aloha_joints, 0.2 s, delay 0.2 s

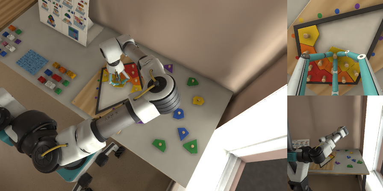R joints 121 31 -119 106 -78 68 138, 503 -59 30, 0 -1 -100, -35 94 0, 15, tips 0 -14 199, 11 7 200, -12 7 199. Torso joints 202. Base. Camera 207 -473 941, 31 25 -92, 60 -80 -1
[2.116, 0.539, -2.081, 1.847, -1.361, 1.195, 2.405, 0.08, 0.000, -0.014, 0.199, 0.011, 0.007, 0.200, -0.012, 0.007, 0.199, 0.202, 0.000, 0.000, 0.000]

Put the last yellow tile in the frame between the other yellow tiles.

[2.116, 0.540, -2.081, 1.847, -1.361, 1.195, 2.405, 0.12, 0.000, -0.016, 0.199, 0.015, 0.009, 0.200, -0.014, 0.009, 0.199, 0.202, 0.000, 0.000, 0.000]
